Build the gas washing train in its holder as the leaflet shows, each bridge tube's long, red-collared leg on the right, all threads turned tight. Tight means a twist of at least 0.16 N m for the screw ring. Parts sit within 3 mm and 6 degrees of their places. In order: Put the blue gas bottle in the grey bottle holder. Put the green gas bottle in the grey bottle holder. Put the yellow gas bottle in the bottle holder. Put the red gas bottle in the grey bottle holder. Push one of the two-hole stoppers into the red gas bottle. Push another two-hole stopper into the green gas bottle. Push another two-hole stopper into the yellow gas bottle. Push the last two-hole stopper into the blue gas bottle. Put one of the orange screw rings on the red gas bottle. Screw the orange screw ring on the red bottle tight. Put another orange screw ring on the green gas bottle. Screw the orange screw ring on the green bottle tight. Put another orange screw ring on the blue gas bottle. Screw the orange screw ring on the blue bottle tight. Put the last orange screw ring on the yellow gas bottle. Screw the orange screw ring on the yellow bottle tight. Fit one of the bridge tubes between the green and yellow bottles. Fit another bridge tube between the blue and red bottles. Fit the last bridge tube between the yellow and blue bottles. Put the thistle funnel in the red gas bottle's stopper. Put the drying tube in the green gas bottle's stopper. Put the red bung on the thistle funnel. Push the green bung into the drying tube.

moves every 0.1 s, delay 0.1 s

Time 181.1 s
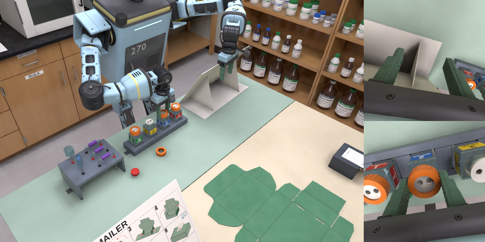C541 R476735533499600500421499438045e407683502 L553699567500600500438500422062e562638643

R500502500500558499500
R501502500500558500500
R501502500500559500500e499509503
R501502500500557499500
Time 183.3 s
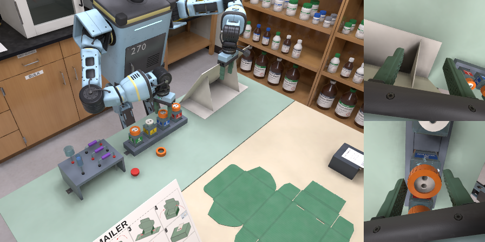C541 R476736533499600500407499537057e406689503 L553699567500600500438500422062e562638643

R499500500500444500500
R499500500500444500500
R500500500500444500500e501489497
R500500500500445500500
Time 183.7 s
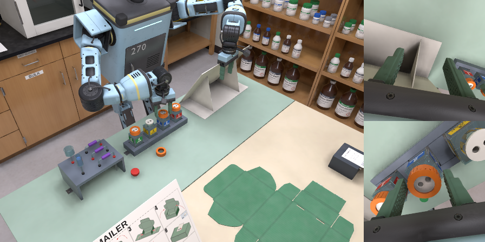C541 R475736533499600500410499457057e406685502 L553699567500600500438500422062e562638643

R500500500500444500500
R500501500500444500500
R500500500500444500500e502490497
R500499500500444500500
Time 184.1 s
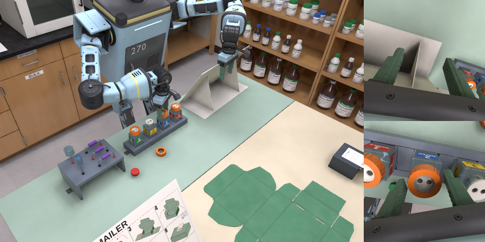C541 R476736533499600500471500404057e407681501 L553699567500600500438500422062e562638643

R500499500500444500500
R500500500500444500500
R500500500500444500500
R500500500500444500500e501491498
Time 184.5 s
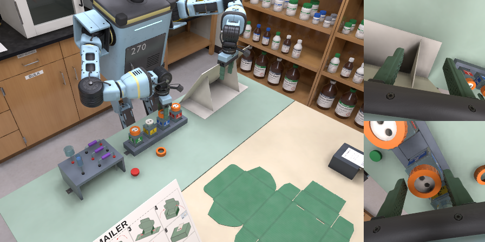C541 R476736533499600500551500414057e407678500 L553699567500600500438500422062e562638643

R500500500500444500500
R500500500500444500500
R500500500500446500500
R500499500500455500500
